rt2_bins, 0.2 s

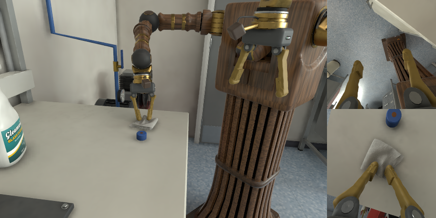R 493 -177 901, 15 31 -94, 78 -62 -8, 18. L 428 186 1102, 0 0 -100, 0 -100 0, 100. Camera 889 425 1230, -58 -72 -38, -79 62 3

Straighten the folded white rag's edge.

0 129 127 129 140 142 129 204 128 128 128 128 128 128 0
